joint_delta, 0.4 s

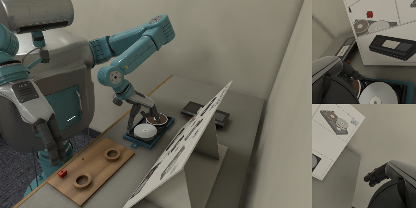R joints 124 41 -75 107 78 -97 64, 543 -164 1082, 0 0 -100, 100 0 0, 96, tips 15 -12 123, 21 106 124, 4 106 125. L joints 134 29 -116 126 87 -100 159, 463 193 910, 9 -1 -100, -39 -92 -2, 71, tips 15 12 123, 15 -104 124, 6 -44 77. Torso joints 181. Base. Camera 955 -267 1416, -59 61 -53, 70 71 5

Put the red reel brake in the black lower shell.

L509503508499510494492484t500485502i500510501m500500499
